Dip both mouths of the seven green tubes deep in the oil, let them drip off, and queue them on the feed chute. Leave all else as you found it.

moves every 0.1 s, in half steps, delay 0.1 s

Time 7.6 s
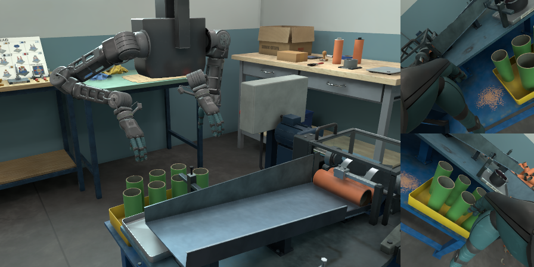C518 R434629569499600500555500416096t515488623i521606624m504606625r487607622e345569638 L504614593500600500445500584096t515512623i521394624m504394625r487393622e511611690

hold
R500494500 L500494500
R500480500e500482500 L500480500e499482498
R500464500e500464500 L500462500e499464498
R500454500e500454500 L500452500e500454500
R500456500e500456500 L500456500e500456500
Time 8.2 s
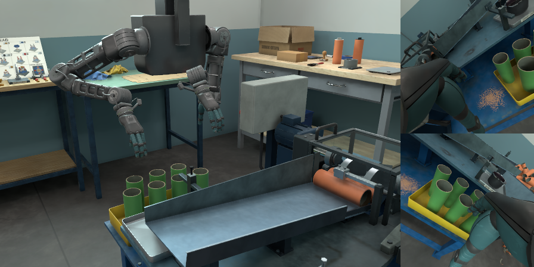C518 R434622569499600500555500416096t515488623i521606624m504606625r487607622e345563638 L504608593500600500445500584096t515512623i521394624m504394625r487393622e511605689

R500464500e500460500 L500466500e502458504
R500482500 L500484500e502474504
hold
hold
L500498500
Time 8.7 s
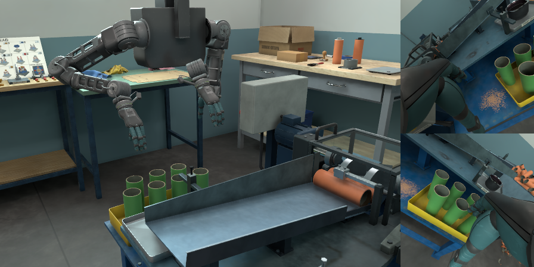C518 R434618569499600500555500416096t515488623i521606624m504606625r487607622e345557638 L504603593500600500445500584096t515512623i521394624m504394625r487393622e511599690

hold
R502502499t500504501i500496501m500495500r500495500 L499496498
R514518506494496496500 L504480491492508493500e528502493
R529540513487492491500i500493501m500495500r500495500 L510458484481518485500e567504487
R542570522482484482500t500506500i500494500m500495500r500495500 L519432475467534474500e616498482
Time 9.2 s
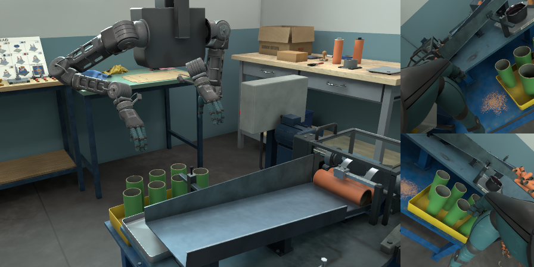C518 R436621569502600495557495418094t515492624i521601625m504602625r488602622e346560641 L505599591505600494451508587096t515512623i521394624m504394625r487393622e517600688

R547596528482476473500m500495500r500495500 L527412469456546466500e631492489
R528616529493468468500t500510502i500497501m500497500 L532394466449558461500e633482507
R497620526505462466500t500501500i501500500m500498500 L536388469444564459500e625478527
R464598513516464470500i500500499 L537396475448560463500e619472537
R448570499523470475500i500501499 L538410483456552470500
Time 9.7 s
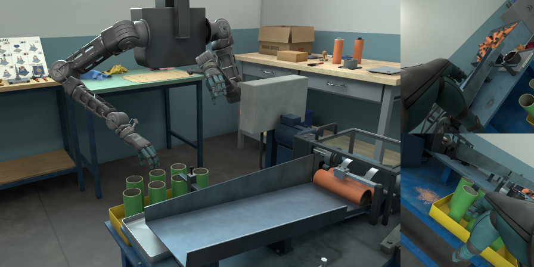C518 R443646575527596495572476435082t515499625i521596626m504597625r488597622e347561637 L513576582521584450500551586096t515512623i521394624m504394625r487393622e544597689

R440550492527474478500e511426334 L541416488463548476500
R420532487536476473500e525442367 L555408497468550480500
R399514486545476469500e528470412 L567398509475552486500
R388486486551484468500 L576400527493542499500
R392464485551494468500 L578414539514528511500
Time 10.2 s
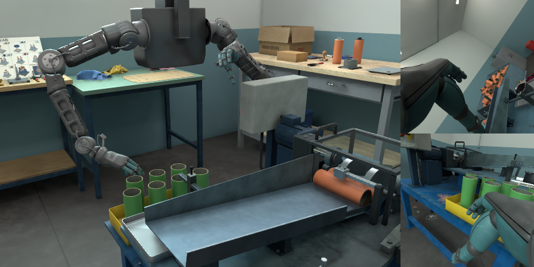C518 R424655574548583529579474444085t515497624i521597625m504596625r488597622e349546602 L526551580505563423544568559096t515512623i521394624m504394625r487393622e577579698

R394446481554504464500 L580430556537512524500e591356557
R396434476559512462500 L583446573558498536500e564368562
R405428476562520462500 L581462587576484545500
R420430478561526465500 L576478594584476547500
R437442480552524470500 L566494592583472546500
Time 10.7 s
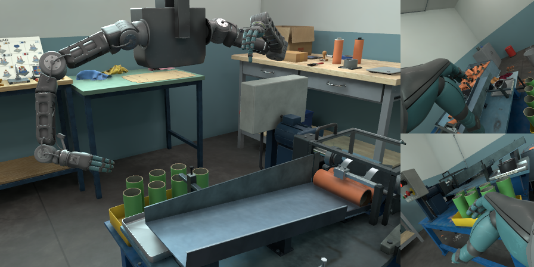C518 R397636568575536555564484424085t515497624i521597625m504596625r488597622e351548600 L548537601480591463523541588096t515512623i521394624m504394625r487393622e600541714

R457458486539520476500 L558506585578472539500
R479476493524514486500 L546510571564476530500
L534512555546482522500
L519510533527490513500
L507506514512496505500
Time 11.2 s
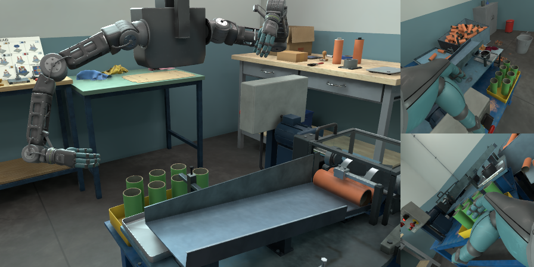C518 R391629566583517553554493416085t515497624i521597625m504596625r488597622e351549601 L559539620460591503499496600096t515512623i521394624m504394625r487393622e600534721

L501502502
hold
hold
hold
B501500500
B506500498
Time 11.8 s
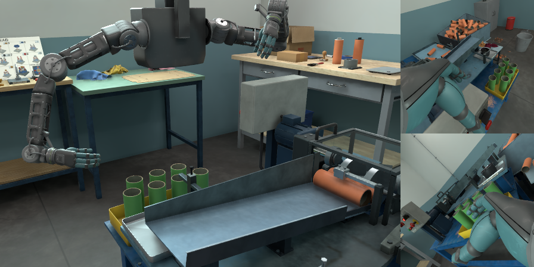C518 R391629566583517553554493416085t515497624i521597625m504596625r488597622e351549601 L559539620459591504499495600096t515512623i521394624m504394625r487393622e600534721

B515500495
B525500491
R504498494 B536500488
B545500486
B553501483
